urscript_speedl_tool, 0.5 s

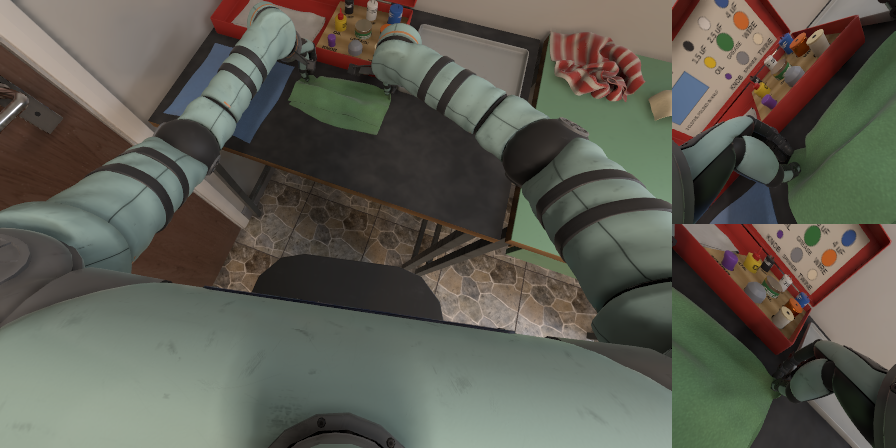R 123 524 513, 0 100 0, 36 0 93, 0, tips 14 38 103, 19 48 104, 3 42 103. L -83 536 584, 0 100 0, -35 0 -94, 12, tips 14 -28 103, 18 -52 104, 3 -53 105. Base. Head 8 66. Camera 548, -2 95 30, 100 2 0

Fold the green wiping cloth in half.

speedl(in_tool([0.001, 0.000, 0.000, 0.00, 0.00, 0.00]), a=5) # right
rq_move(255) # right
set_thumb([0.000, 0.000, 0.000]) # right
set_index([0.000, 0.000, 0.000]) # right
set_middle([0.000, 0.000, 0.000]) # right
speedl(in_tool([0.001, 0.021, 0.002, 0.00, 0.00, 0.00]), a=5) # left
rq_move(244) # left
set_thumb([0.002, -0.022, -0.005]) # left
set_index([-0.001, 0.012, -0.002]) # left
set_middle([0.000, 0.008, -0.002]) # left
set_base([0.000, 0.000, 0.000])
set_head([0.00, 0.00])
